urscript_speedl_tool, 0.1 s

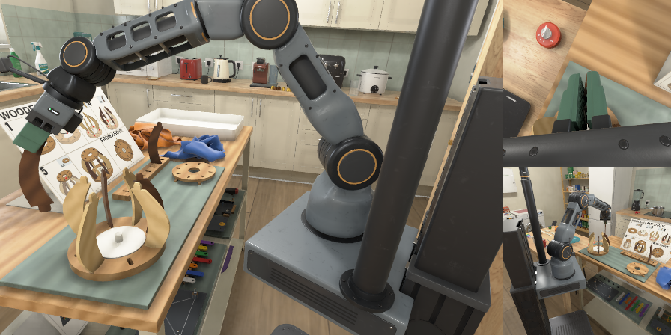R -408 204 525, -58 76 -29, -44 0 90, 6. Base. Camera 466, 2 41 91, 100 -6 0

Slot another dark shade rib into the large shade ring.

speedl(in_tool([-0.141, -0.158, 0.021, 0.26, -0.01, -0.33]), a=5)
rq_move(255)
set_base([0.000, 0.000, 0.00])
